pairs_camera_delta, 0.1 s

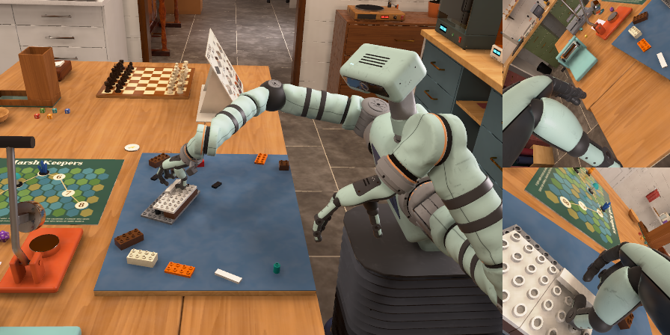R -223 54 1334, -9 83 55, -91 -28 29, 12, tips 14 22 90, 16 54 92, 6 38 53. L 159 106 776, -3 87 50, 100 1 5, 81, tips 13 10 103, 18 -89 104, 3 -90 105. Base. Camera 775, 3 -87 -50

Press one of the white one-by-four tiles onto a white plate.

R: position x=+0 y=-1 z=-1 grip=+1 thumb thumb_x=+0 thumb_y=-1 thumb_z=-1 index index_x=+0 index_y=+0 index_z=+0 middle middle_x=+0 middle_y=+0 middle_z=+0 | L: position x=+0 y=+0 z=+0 rotation rx=+0.0 ry=+0.0 rz=-0.1 | base forward=+0 left=+0 turn_left=+0.0
